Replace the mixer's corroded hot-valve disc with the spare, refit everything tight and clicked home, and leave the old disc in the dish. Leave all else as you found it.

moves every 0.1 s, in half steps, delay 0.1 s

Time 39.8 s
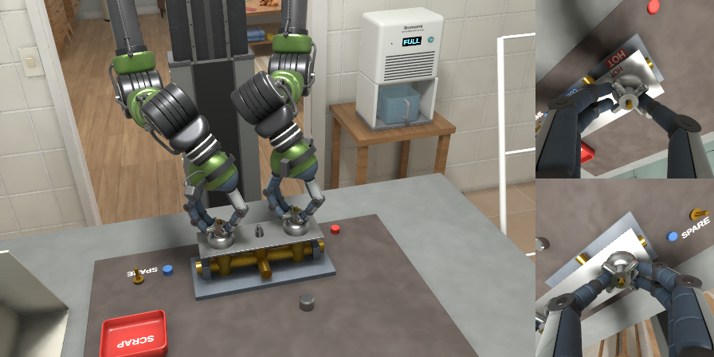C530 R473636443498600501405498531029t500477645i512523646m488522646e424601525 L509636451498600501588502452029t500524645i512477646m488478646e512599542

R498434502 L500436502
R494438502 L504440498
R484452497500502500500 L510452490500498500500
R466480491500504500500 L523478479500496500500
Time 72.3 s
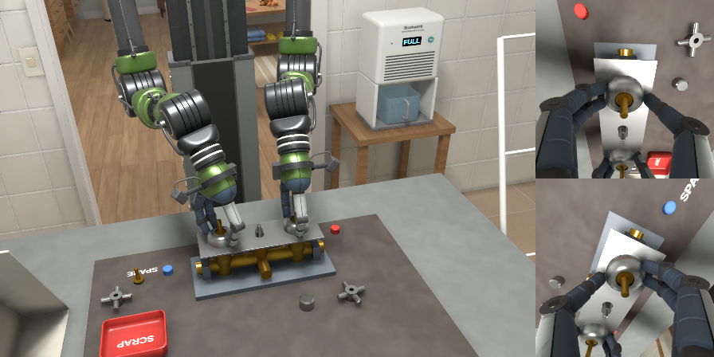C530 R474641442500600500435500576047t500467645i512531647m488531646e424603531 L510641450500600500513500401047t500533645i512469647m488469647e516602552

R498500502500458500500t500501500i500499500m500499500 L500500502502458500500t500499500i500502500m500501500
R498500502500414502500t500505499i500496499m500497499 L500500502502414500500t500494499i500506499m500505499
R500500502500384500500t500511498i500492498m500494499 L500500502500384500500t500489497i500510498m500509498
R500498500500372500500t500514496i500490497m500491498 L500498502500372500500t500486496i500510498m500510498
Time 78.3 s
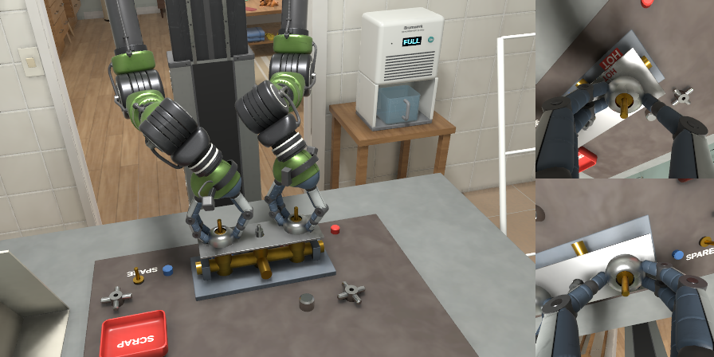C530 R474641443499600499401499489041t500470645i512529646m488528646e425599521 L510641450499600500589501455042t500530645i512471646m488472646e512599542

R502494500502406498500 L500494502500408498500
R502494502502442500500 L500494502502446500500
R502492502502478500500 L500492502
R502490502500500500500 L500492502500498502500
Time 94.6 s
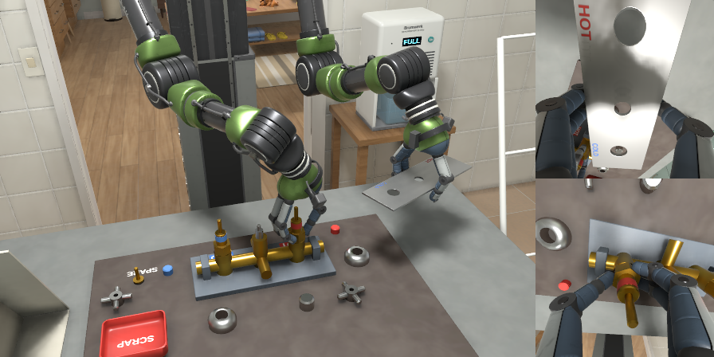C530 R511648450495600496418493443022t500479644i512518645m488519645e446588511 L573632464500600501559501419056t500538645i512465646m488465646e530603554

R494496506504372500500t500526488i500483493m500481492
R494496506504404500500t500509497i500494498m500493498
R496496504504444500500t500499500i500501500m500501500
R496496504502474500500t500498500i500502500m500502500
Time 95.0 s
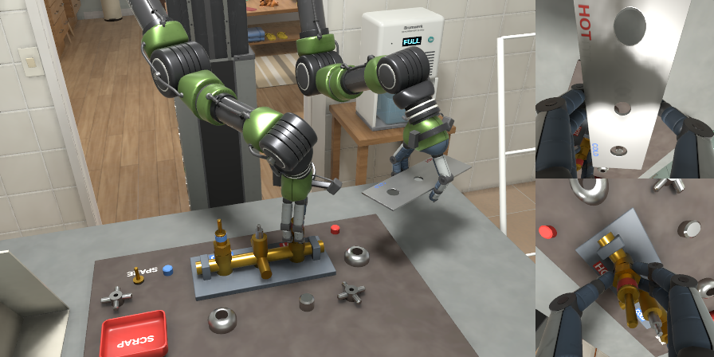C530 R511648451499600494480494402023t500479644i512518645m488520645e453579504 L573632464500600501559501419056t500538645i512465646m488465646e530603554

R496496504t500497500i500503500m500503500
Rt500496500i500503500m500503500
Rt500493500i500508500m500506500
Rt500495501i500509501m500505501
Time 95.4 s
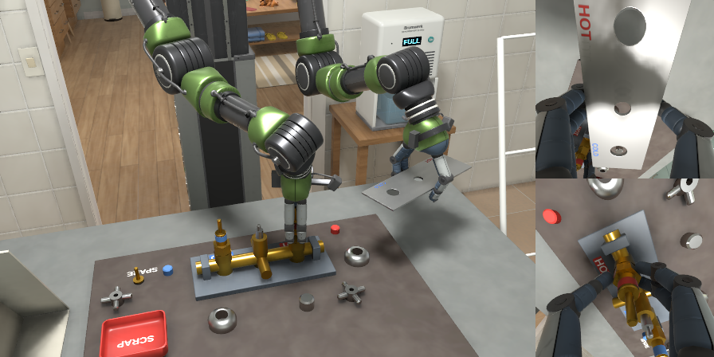C530 R510648451499600495492495400029t500476644i512522646m488523646e455578503 L573632464500600501559501419056t500538645i512465646m488465646e530603554

Rm500504501
R498498502500508500500t500499501i500503501
R498498502498542500500
R498498502498582500500i500499500m500501500
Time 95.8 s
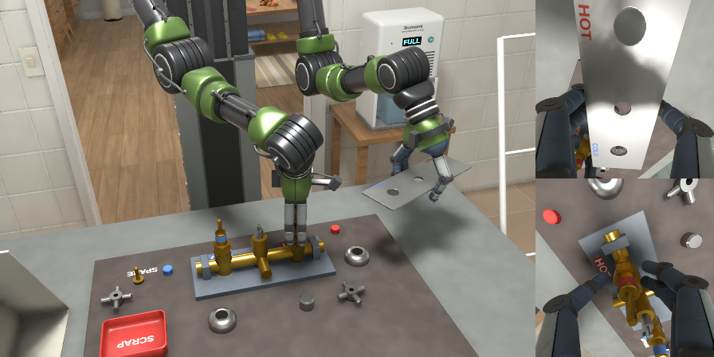C530 R510648451499600495491495401042t500470645i512530646m488528647e455577503 L573632464500600501559501419056t500538645i512465646m488465646e530602554

R498498502500610500500
R498498502500620498500
R496498502500622498500
R498498502500622498500
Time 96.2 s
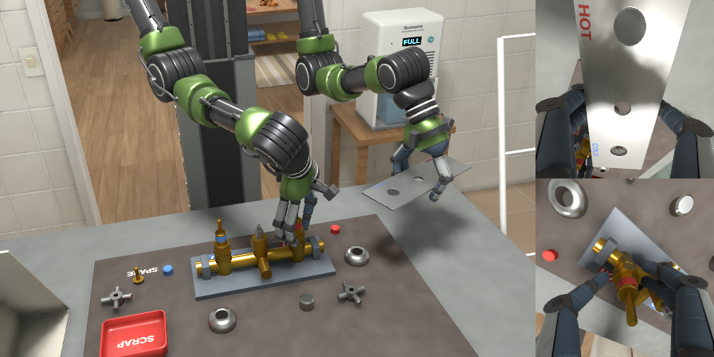C530 R511648451496600495446494416042t500470646i512530647m488529647e449585508 L573632464500600501559501419056t500538645i512465646m488465646e530602554

R498498502500622498500
R498498502498616498500t500504500i500496500m500496500
R498498504498588498500t500508500i500492500m500493500
R498498504498552498500t500505499i500497499m500496499
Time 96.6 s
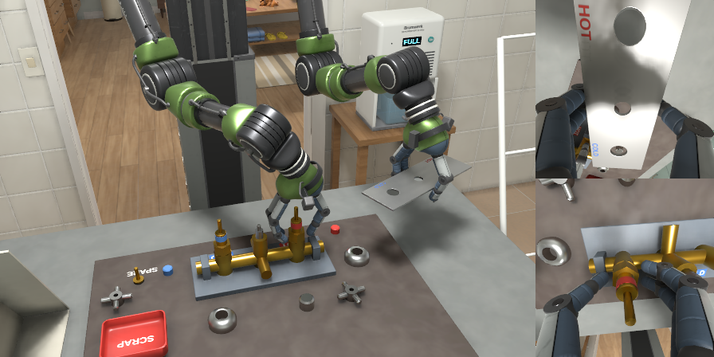C530 R510648451494600500401494484041t500471646i512529647m488528647e443592516 L573632464500600501559501419056t500538645i512465646m488465646e530602554

R498498502500524500500t500503500i500498500m500497500
R498498502500502500500t500504500i500495500m500495500
R498500502500460500500i500496500m500496500
R498500504500418500500t500501500i500496500m500496500
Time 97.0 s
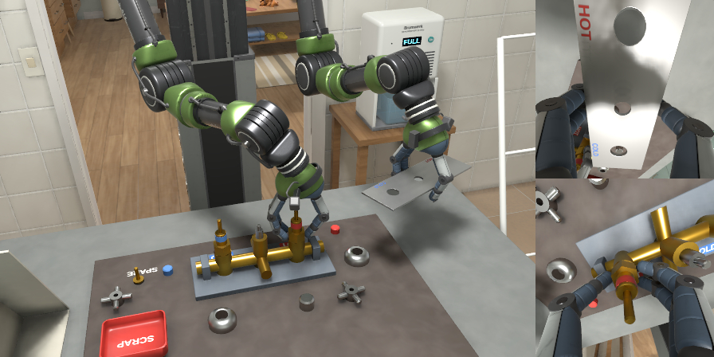C530 R510648451495600501400495507030t500476645i512524646m488523646e441594519 L573632464500600501559501419056t500538645i512465646m488465646e530602554

R498498502500390500500t500503499i500498500m500499500
R498498502500380500500t500509497i500494498m500495498
R498498502500376498500t500514495i500489497m500491497
R498498502502376498500t500515494i500488496m500489496
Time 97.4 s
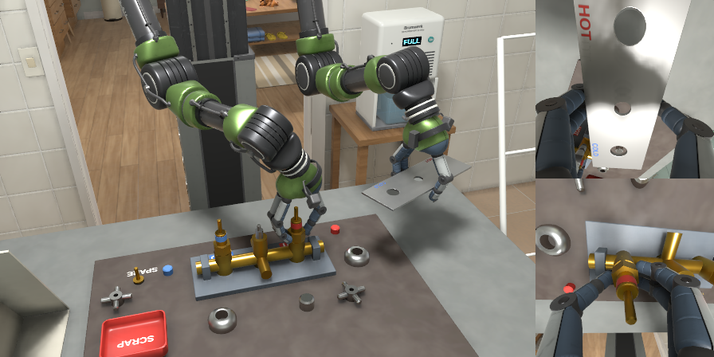C530 R510648451494600497412494453026t500478645i512522647m488521646e445590513 L573632464500600501559501419056t500538645i512465646m488465646e530602554

R498496502502376500500
R498496502502382500500t500511497i500491498m500492498
R500496502502412500500t500503499i500497499m500498499
R500494502502446500500t500499500i500501500m500501500
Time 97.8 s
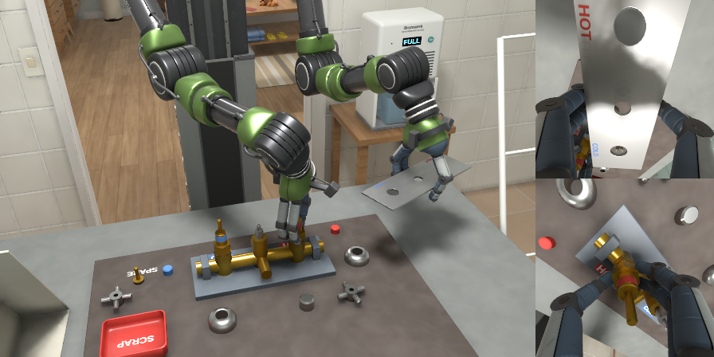C530 R510648451498600494467494406024t500479645i512522646m488520646e452581505 L572632464500600501559501419056t500538645i512465646m488465646e530602554

R500496504502474500500t500498500i500502500m500502500
R500496504500496500500t500497500i500503500m500504500
R500498502500542500500t500496500i500504500m500505500
R500498502500590500500t500494500i500506500m500507500
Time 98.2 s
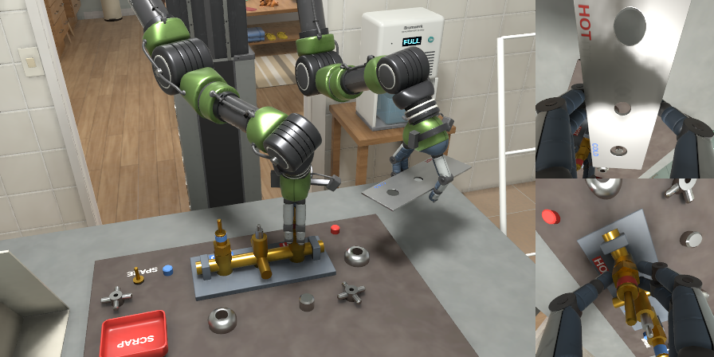C530 R510648451499600495490495401029t500477645i512524646m488522646e454578503 L573632464500600501559501419056t500538645i512465646m488465646e530602554

R498498502500622500500t500495500i500504500m500506500
R498498502500632500500t500496500m500504500
R498498502500634498500m500501500
R498498504500634498500
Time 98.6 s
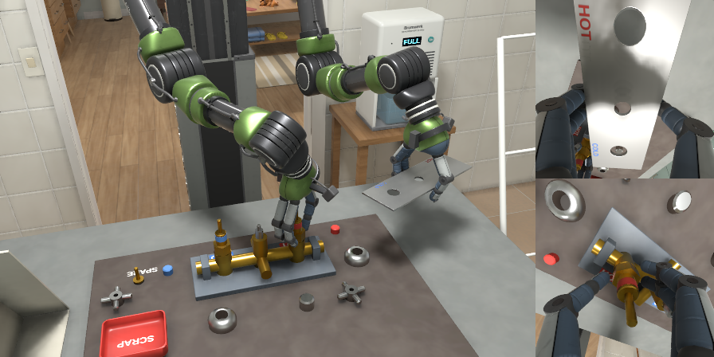C530 R511648451495600496433494426041t500471645i512529647m488529646e448585508 L573632464500600501559501419056t500538645i512465646m488465646e530603554

R498498504498634498500
R498498502498634500500
R498498502498636500500
R498498502498628498500t500503500i500496500m500497500
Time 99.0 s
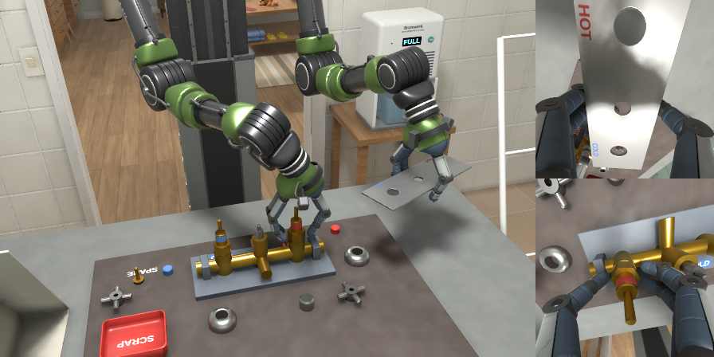C530 R510648451493600500400493498042t500470645i512529647m488529646e442593518 L573632464500600501559501419056t500538645i512465646m488465646e530602554

R500498502498596498500t500510500i500490500m500489500
R500498500498556498500t500503500i500497500m500498500
R500498500498526500500t500501500i500498500m500499500
Rt500504500i500496500m500496500
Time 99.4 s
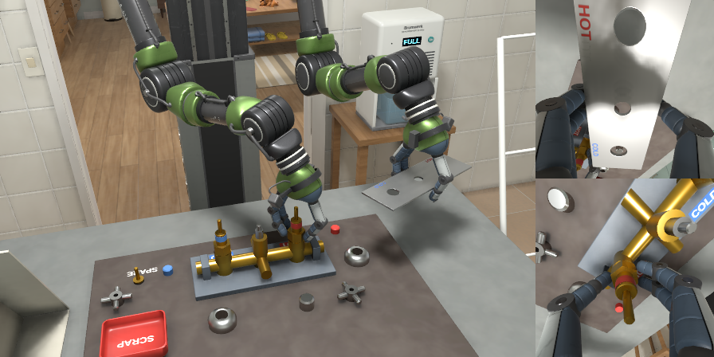C530 R511647451496600504418494557030t500476645i512523647m488523646e441596523 L573632464500600501559501419056t500538645i512465646m488465646e530602554

Rt500504500m500496500
hold
Ri500498499m500499500
R496498504500492500500t500507498i500494498m500495499
R496498504500454500500t500513495i500489496m500491497
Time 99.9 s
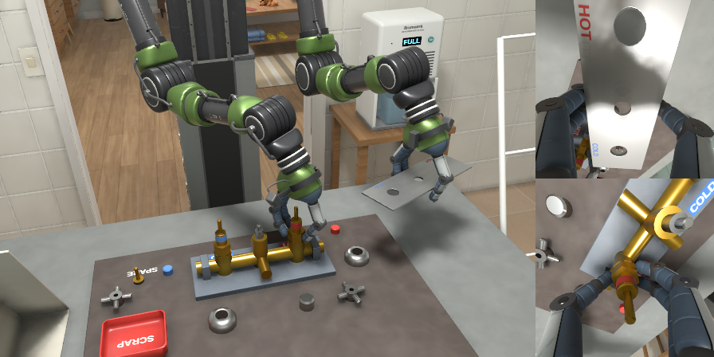C530 R511648450496600503421494561027t500477645i512522647m488522646e441596523 L573632464500600501559501419056t500538645i512465646m488465646e530602554

R496498504500410500500t500515494i500488496m500490497
R498498504500378500500t500515494i500488496
R498498504500366498500t500515495
R496498504502364498500
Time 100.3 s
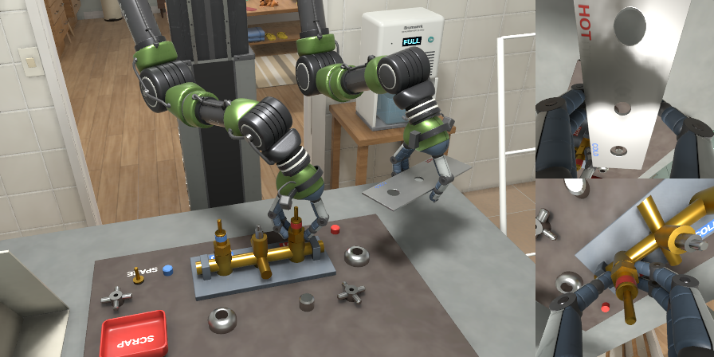C530 R510648451494600502405494532024t500478645i512520646m488519646e441595521 L573632464500600501559501419056t500538645i512465646m488465646e530602554

R498496502502364498500
R498496502502364498500
R498496502502364498500
R498496502502364500500
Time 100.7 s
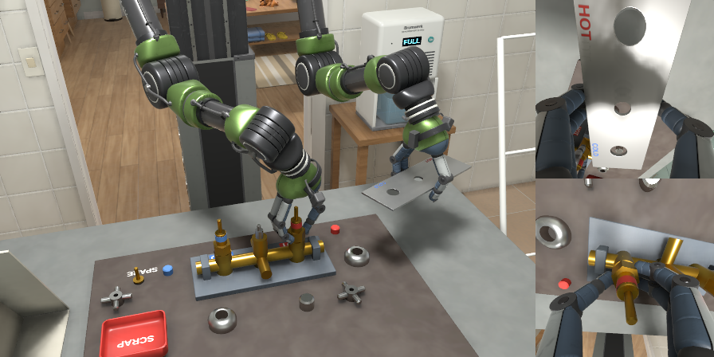C530 R510648451495600496418493443023t500479644i512521646m488519646e446589512 L573632464500600501559501419056t500538645i512465646m488465646e530602554

R498496502502370500500t500510497i500490498m500494499
R500496502502404500500t500504499i500497499m500498499
R500496504502442500500t500499500i500501500m500501500
Rt500498500i500502500m500502500
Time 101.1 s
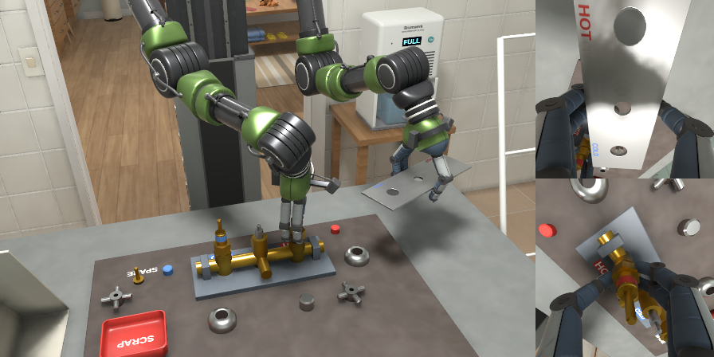C530 R510648451499600494480494402024t500479645i512521647m488519646e453579504 L572632464500600501559501419056t500538645i512465646m488465646e530602554

R500498504500498500500t500497500i500503500m500503500
R500498502500544502500t500496500i500504500m500504500
R500498500500590502500t500494500i500506500m500507500
R498498500500622500500i500504500m500508501
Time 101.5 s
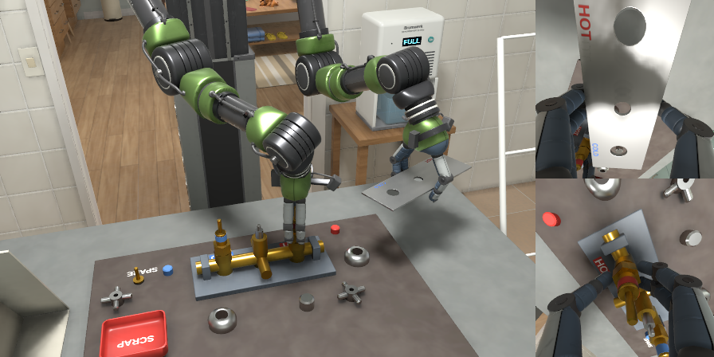C530 R510648451499600495483495402031t500476645i512525647m488523646e454579504 L573632464500600501559501419056t500538645i512465646m488465646e530603554

R498498502500632498500t500496501m500505501
R496498502500634498500i500501500m500502500
R498498502498634498500
R498498502498636500500
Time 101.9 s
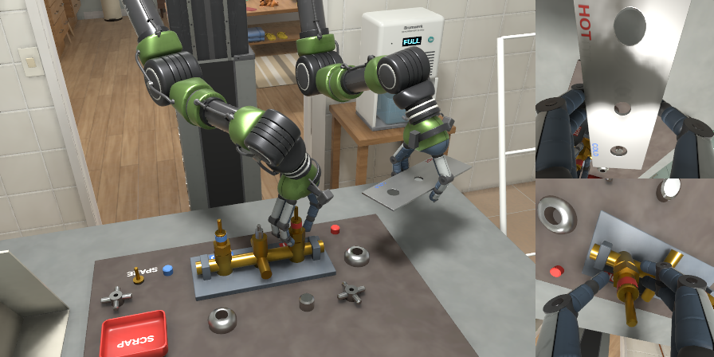C530 R510648451495600497420494441041t500470645i512529647m488529647e446588511 L573632464500600501559501419056t500538645i512465646m488465646e530603554

R500498504498636498500
R498498502498636498500
R498498502498628498500t500505500i500496500m500496500
R500498500498594498500i500490500m500490500
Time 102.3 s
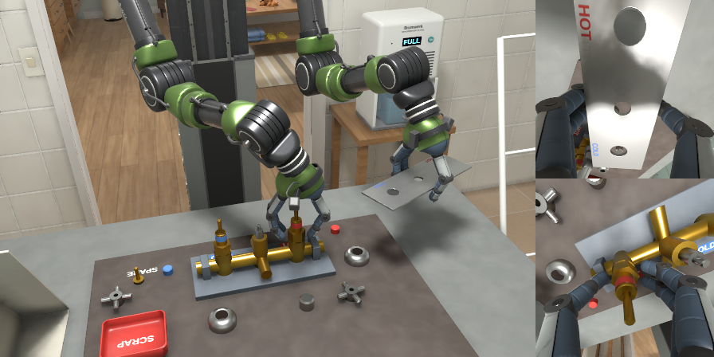C530 R510648451494600502402494520042t500470646i512529647m488529646e441595520 L573632464500600501559501419056t500538645i512465646m488465646e530602554

R500498500498556500500t500505500i500495500m500490500
R500498502498524500500t500505500i500495500m500496500
R498498502498502500500t500505500i500496500m500497500
R496498504498456500500t500503499i500497499
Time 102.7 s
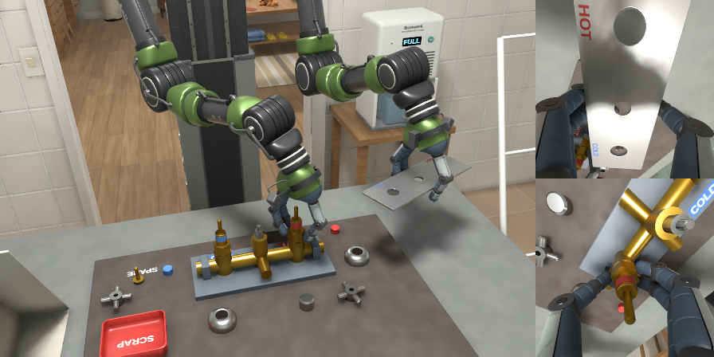C530 R511647451496600504420494559029t500476646i512522647m488521646e441596523 L573632464500600501559501419056t500538645i512465646m488465646e530602554

R496498504500410502500t500506498i500494498m500495499
R496500504500380500500t500510496i500491497m500493498
R498498502500368498500t500513495i500491497m500492497
R498498502502364498500t500514495i500490497
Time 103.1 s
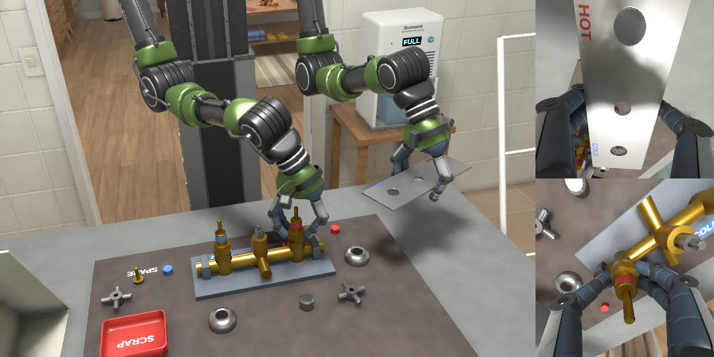C530 R510648451493600501403493522025t500477645i512520646m488518646e441595521 L573632464500600501559501419056t500538645i512465646m488465646e530602554

R498496502502362498500t500514495i500489496m500492497
R498496502502362498500
R498496502502364498500
R500496502502364500500
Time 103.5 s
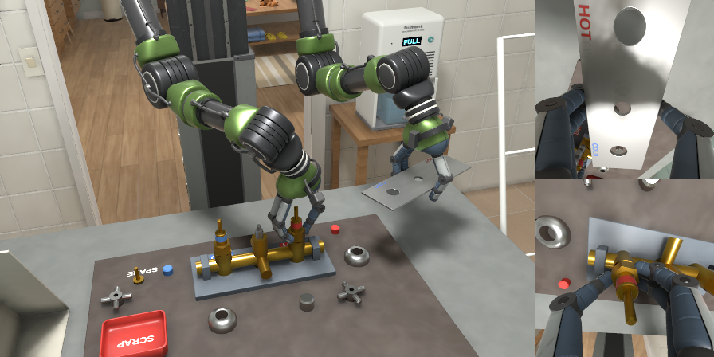C530 R510648451495600496418494443023t500479644i512520646m488518646e445589512 L573632464500600501559501419056t500538645i512465646m488465646e530602554

R500496502502370500500t500510497i500491498m500494498
R500496502504402500500t500503499i500497499m500498499
R500496504504442500500t500499500i500501500m500501500
R502496504502474500500t500498500i500502500m500502500
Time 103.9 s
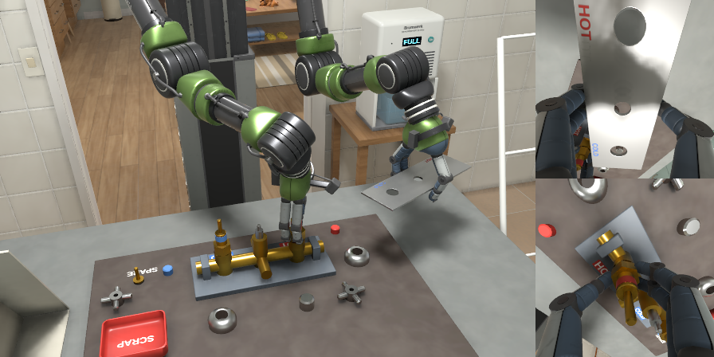C530 R510648451499600494480494402024t500479644i512521646m488518646e453579504 L572632464500600501559501419056t500538645i512465646m488465646e530602554

Rt500497500i500503500m500503500
R500496504t500496500i500504500m500504500
Rt500494500i500506500m500508500
Rm500509500
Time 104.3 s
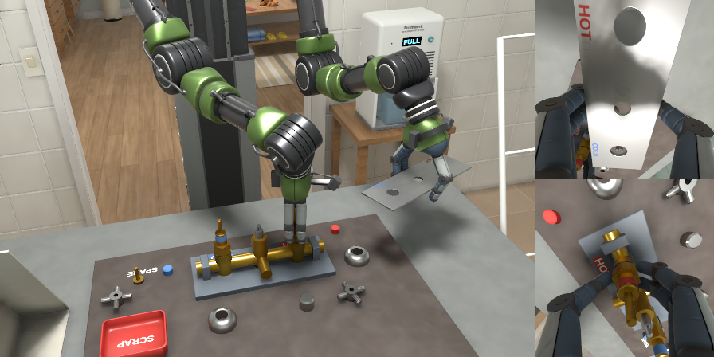C530 R510648451499600495491495401031t500475645i512524646m488522646e455578503 L573632464500600501559501419056t500538645i512465646m488465646e530603554

Rt500497501m500508501
R498498502500506500500t500498501m500503501
R498498500498542500500
R498498500498584500500m500498500
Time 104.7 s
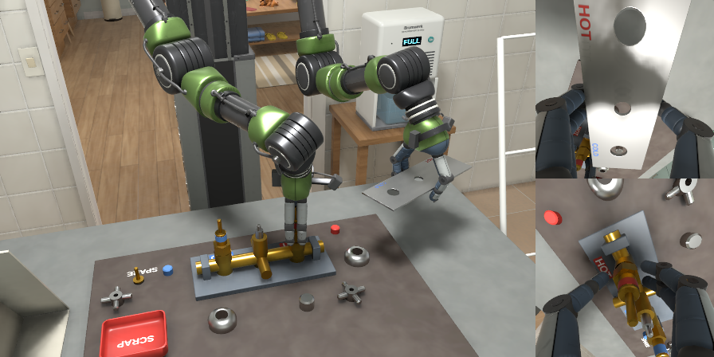C530 R511647451499600495490495401042t500470645i512529646m488531647e455578503 L573632464500600501559501419056t500538645i512465646m488465646e530603554

R496498502500614500500
R496498504500624498500m500499500
R496498504500626498500
R498498504500626498500
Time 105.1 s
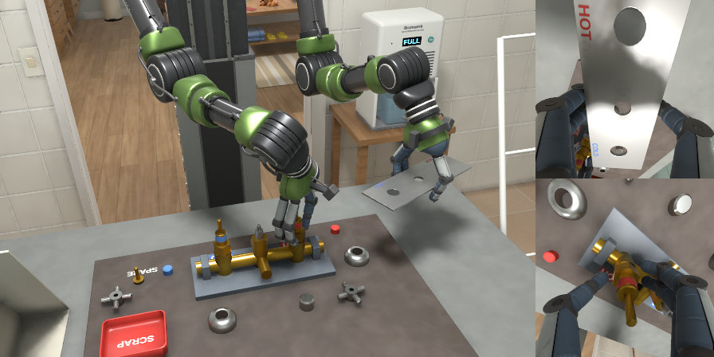C530 R510647451496600496437494423042t500470646i512529646m488529647e448585508 L573632464500600501559501419056t500538645i512465646m488465646e530603554

R498498502500626498500
R500498502500626498500
R498498502498626500500
R498498502498620500500t500504500i500496500m500496500
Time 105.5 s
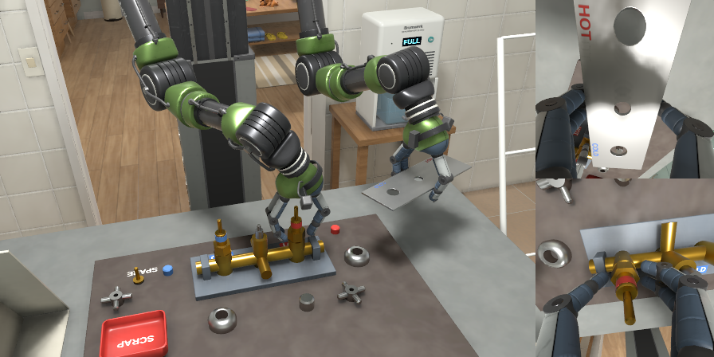C530 R510647451494600500401494489042t500470646i512529646m488529647e442593517 L573632464500600501559501419056t500538645i512465646m488465646e530602554

R500498502498588498500t500508500i500493500m500493500
R500498502498554498500t500505499i500497500m500496499
Rt500503500i500498500m500497500
R498500502500502500500t500505500i500496500m500495500
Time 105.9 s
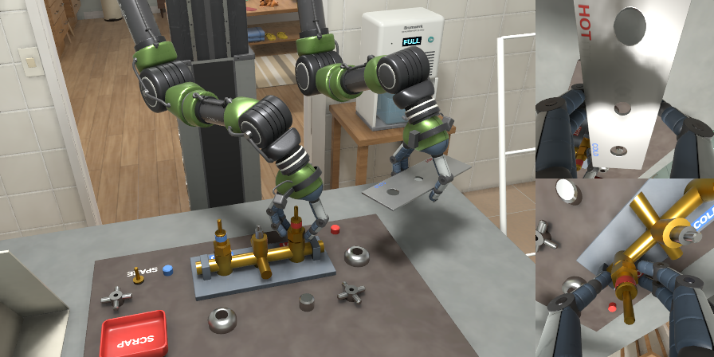C530 R510647451495600503411495546032t500475645i512524646m488524647e440596522 L573632464500600501559501419056t500538645i512465646m488465646e530602554

R496500504500458500500t500504500
R496500504500416500500t500504500i500496500m500495500
R496498504500386500500t500503499i500499500m500498500
R498498502500376500500t500509497i500495498m500495498
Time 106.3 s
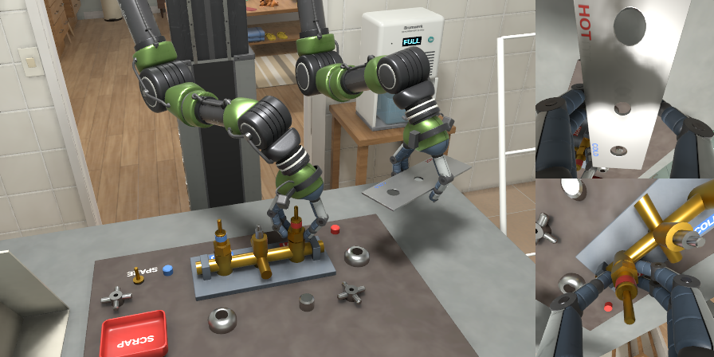C530 R510647451494600502404494529027t500477646i512522647m488521647e441595521 L573632464500600501559501419056t500538645i512465646m488465646e530602554

R498498502500374498500t500515495i500490497m500491497
R498498502502374498500t500516494i500489496m500490496
R498498502502374498500i500488497m500490497
R498496502502372500500m500490497
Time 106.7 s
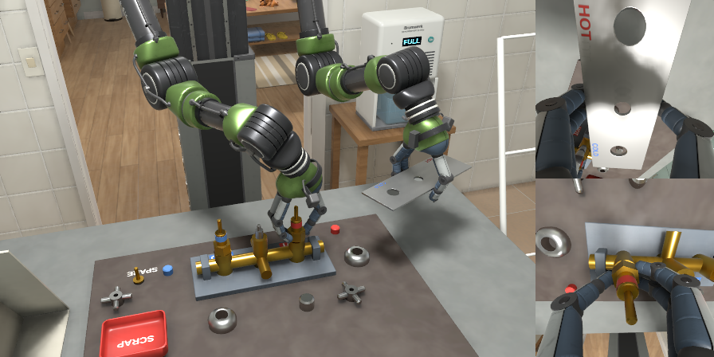C530 R510648451495600497411494455024t500479645i512522646m488520646e444590513 L573632464500600501559501419056t500538645i512465646m488465646e530602554

R498496502502372500500
R498496502502380500500t500511497i500491498m500492498
R498496502502410500500t500504499i500497499m500497499
R500496502502446500500t500499500i500501500m500501500
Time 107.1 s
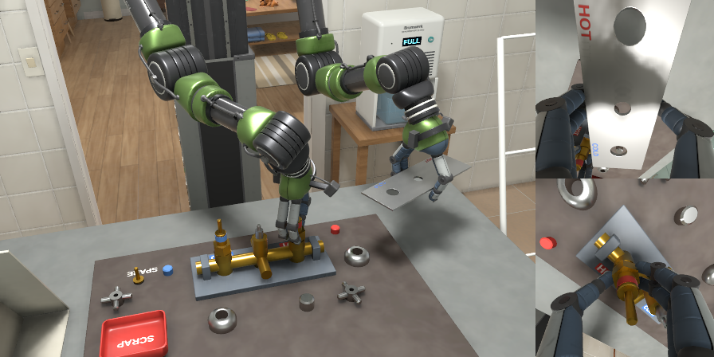C530 R510648451498600494459494409024t500480645i512522646m488520646e452581505 L572632464500600501559501419056t500538645i512465646m488465646e530602554

R500496502502474500500t500498500i500502500m500502500
R500496504500498502500t500497500i500503500m500503500
R500498502498544502500t500496500i500504500m500504500
R500498502498590502500t500493500i500506500m500508500
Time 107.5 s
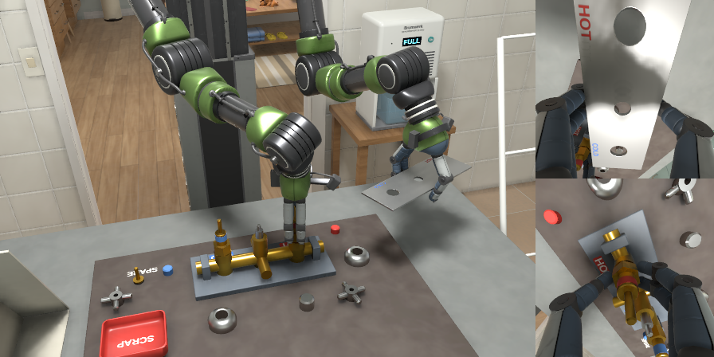C530 R510647451500600495490495401029t500477645i512524647m488522646e454578503 L572632464500600501559501419056t500538645i512465646m488465646e530602554

R498498502500620500500i500504500m500508500
R496498502500632498500m500504500
R496498502500636498500
R498498502500636498500
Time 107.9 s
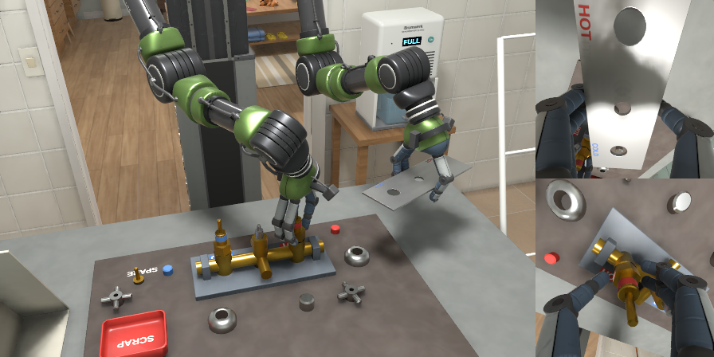C530 R511647451495600496434494425042t500471645i512529647m488530647e448585509 L573632464500600501559501419056t500538645i512465646m488465646e530603554

R498498502500634498500
R500498502498634498500
R498498502498634500500
R498498502498628500500t500504500i500496500m500496500
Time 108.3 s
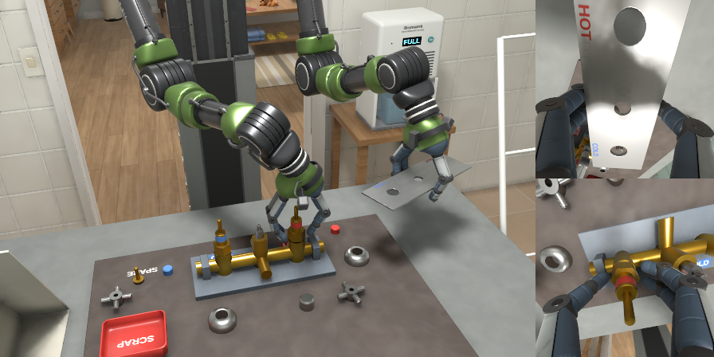C530 R510647451494600501400494499042t500470645i512529647m488530647e442593518 L573632464500600501559501419056t500538645i512465646m488465646e530602554

R500498502496596498500t500508500i500493500m500492500
R500498502496558498500t500504499i500496499m500497499
Rt500502500i500497500m500498500
Rt500504500i500495500m500495500
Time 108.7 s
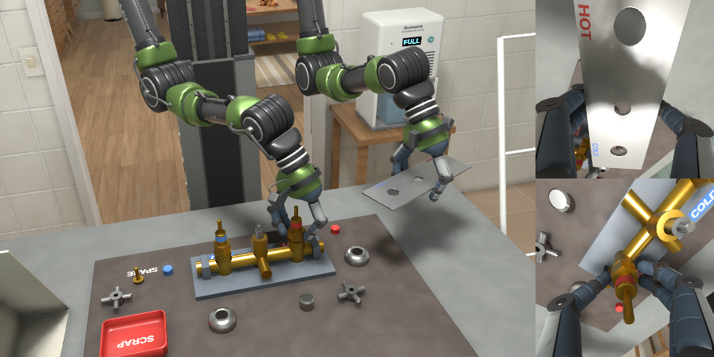C530 R511647451496600503418495557031t500476645i512524647m488524646e440596523 L573632464500600501559501419056t500538645i512465646m488465646e530602554

Rt500503501m500496501
Rt500504500i500495500m500495500
Rt500502499i500498499m500499499
Rt500508497i500494498m500495498
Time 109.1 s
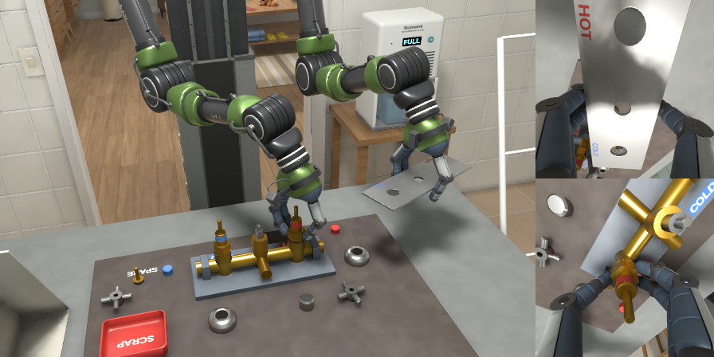C530 R511647451496600503420495560027t500477645i512521647m488520646e440596524 L573632464500600501559501419056t500538645i512465646m488465646e530602554

Rt500513495i500490496m500491497
R496500502500476500500t500514495i500489496m500491497
R496498502502432502500t500512496i500491497m500494498
R496498502502394502500t500508497i500493498m500497499
R496498502500372500500t500510497i500492498m500496499
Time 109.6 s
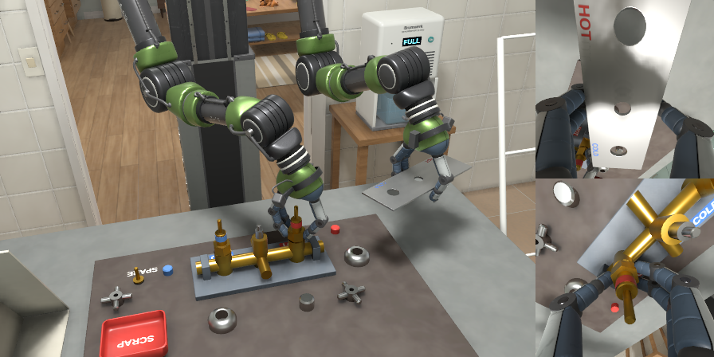C530 R511647451494600502409494540024t500478644i512520646m488518645e441596523 L573632464500600501559501419056t500538645i512465646m488465646e530602554

R496498502500364498500t500512496i500491497m500495498
R496498502502364496500t500513496i500489497m500493498
R498498502502364498500
R498498502502364498500
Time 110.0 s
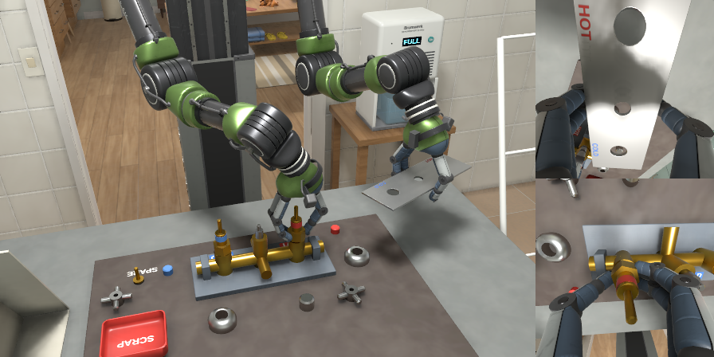C530 R510647451494600497408494461023t500479644i512521646m488518645e443592515 L573632464500600501559501419056t500538645i512465646m488465646e530602554

R498498502502362500500
R498498502502362500500
R500496502504384500500t500506498i500494498m500496499
R500496502504424500500t500499500i500499500m500499500
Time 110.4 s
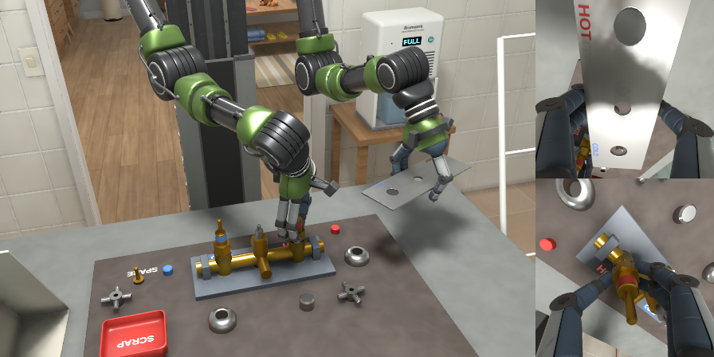C530 R510647451498600494466494406023t500479644i512521646m488519646e451583506 L572632464500600501559501419056t500538645i512465646m488465646e530602554

R500498502502460500500t500498500i500501500m500501500
R500498504t500497500i500503500m500503500
R500498504500518500500t500497500i500504500m500504500
R502498502500566500500t500494500i500506500m500508500
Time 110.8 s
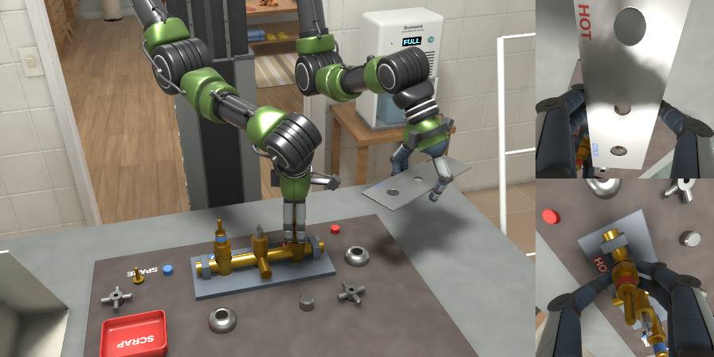C530 R510647451499600495490495401028t500476644i512523646m488521646e454578503 L572632464500600501559501419056t500538645i512465646m488465646e530602554

R500498502500608500500i500505500m500509500
R498498502500628500500t500496501m500507501
R496498502500634500500m500503501
R496498502498634498500
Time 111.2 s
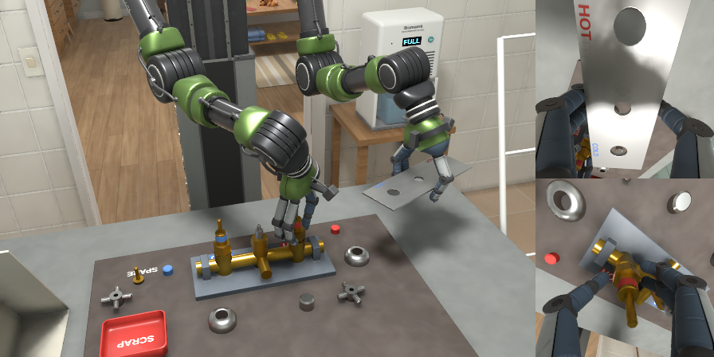C530 R511647451496600496442494419040t500471645i512528647m488529646e449584507 L573632464500600501559501419056t500538645i512465646m488465646e530603554

R498498504498636498500
R498498504498636498500
R498498502498634498500
R498498500498634498500
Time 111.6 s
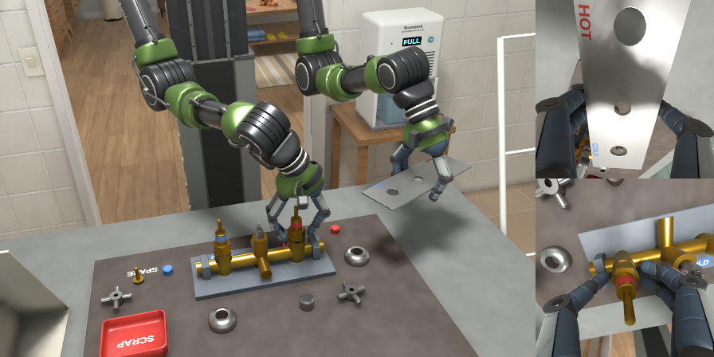C530 R510647451494600500400494499042t500470645i512529646m488529647e442593517 L573632464500600501559501419056t500538645i512465646m488465646e530602554

R500498502498612498500t500508500i500492500m500491500
R500498502498576498500t500502500i500499500m500498500
R500498502498540500500t500507498i500495499m500494499
Rt500505500i500495500m500494500
